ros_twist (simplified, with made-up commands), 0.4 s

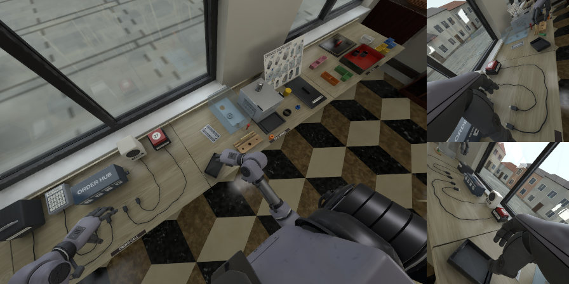R 347 -193 167, 18 10 -98, 81 55 21, 36, tips 15 21 124, 23 72 125, 5 72 125, -11 40 66, -27 38 59. L 390 389 248, 0 0 -100, -71 71 0, 96, tips 15 12 123, 26 -105 124, 5 -106 125, -16 -106 122, -40 -102 103. Base. Camera 208 -33 942, 32 -22 -92, -57 -82 0

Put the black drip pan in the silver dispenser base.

right_twist: {linear: {x: 0.000, y: 0.002, z: -0.180}, angular: {x: 0.00, y: 0.00, z: 0.00}}
right_gripper: {position: 0.036}
right_thumb: {thumb_x: 0.000, thumb_y: 0.000, thumb_z: 0.000}
right_index: {index_x: 0.000, index_y: 0.000, index_z: 0.000}
right_middle: {middle_x: 0.000, middle_y: 0.000, middle_z: 0.000}
right_ring: {ring_x: 0.000, ring_y: 0.000, ring_z: 0.000}
right_little: {little_x: 0.000, little_y: 0.000, little_z: 0.000}
left_twist: {linear: {x: 0.000, y: 0.000, z: 0.000}, angular: {x: 0.00, y: 0.00, z: 0.00}}
left_gripper: {position: 0.096}
left_thumb: {thumb_x: 0.000, thumb_y: 0.000, thumb_z: 0.000}
left_index: {index_x: 0.000, index_y: 0.000, index_z: 0.000}
left_middle: {middle_x: 0.000, middle_y: 0.000, middle_z: 0.000}
left_ring: {ring_x: 0.000, ring_y: 0.000, ring_z: 0.000}
left_little: {little_x: 0.000, little_y: 0.000, little_z: 0.000}
cmd_vel: {linear: {x: 0.000, y: 0.000}, angular: {z: 0.000}}
